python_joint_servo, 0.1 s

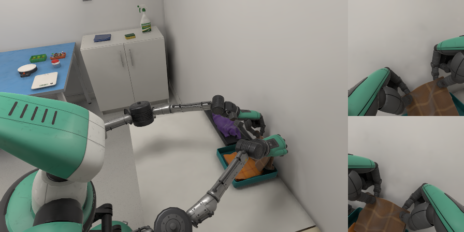R joints 110 5 -74 40 57 -43 44, 849 18 141, 32 34 -88, 94 0 34, 0, tips 16 40 124, 17 55 125, 7 45 63, -10 44 56, -22 42 51. L joints 107 22 -70 51 66 -43 32, 851 106 139, 32 -34 -88, -94 1 -34, 0, tips 16 -41 123, 17 -55 124, 7 -45 63, -10 -43 56, -22 -42 51. Torso joints 87. Base. Camera 374 -477 802, 16 76 -63, 97 -24 -5
right.servo_j([1.926, 0.086, -1.289, 0.693, 1.001, -0.743, 0.773])
right.gripper.move(0.000)
right.move_thumb(0.016, 0.040, 0.124)
right.move_index(0.017, 0.055, 0.125)
right.move_middle(0.007, 0.045, 0.063)
right.move_ring(-0.010, 0.044, 0.056)
right.move_little(-0.022, 0.042, 0.051)
left.servo_j([1.871, 0.390, -1.227, 0.888, 1.154, -0.742, 0.563])
left.gripper.move(0.000)
left.move_thumb(0.016, -0.041, 0.123)
left.move_index(0.017, -0.055, 0.124)
left.move_middle(0.007, -0.045, 0.063)
left.move_ring(-0.010, -0.043, 0.056)
left.move_little(-0.022, -0.042, 0.051)
torso.move(0.087)
base.move(0.000, 0.000, 0.000)

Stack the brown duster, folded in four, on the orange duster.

right.servo_j([1.903, 0.123, -1.301, 0.770, 0.966, -0.751, 0.830])
right.move_thumb(0.017, 0.051, 0.119)
right.move_index(0.018, 0.044, 0.121)
right.move_ring(-0.010, 0.043, 0.056)
right.move_little(-0.022, 0.042, 0.050)
left.servo_j([1.851, 0.420, -1.232, 0.943, 1.135, -0.746, 0.598])
left.move_thumb(0.018, -0.065, 0.112)
left.move_index(0.020, -0.032, 0.113)
left.move_middle(0.007, -0.044, 0.063)
left.move_ring(-0.011, -0.043, 0.056)
